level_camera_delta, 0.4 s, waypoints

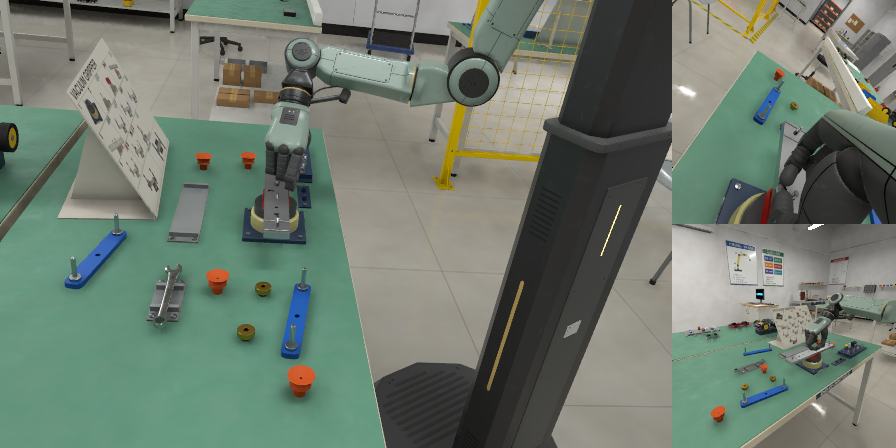R -32 526 1086, -1 100 -5, -13 -5 -99, 0, tips 22 41 129, 25 67 131, 8 53 76, -14 52 67. Base. Camera 1432, 6 48 87, 99 -11 0

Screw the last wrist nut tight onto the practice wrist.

R471497484499487500499t501504498i501496498m500500500r500500500 B500500500
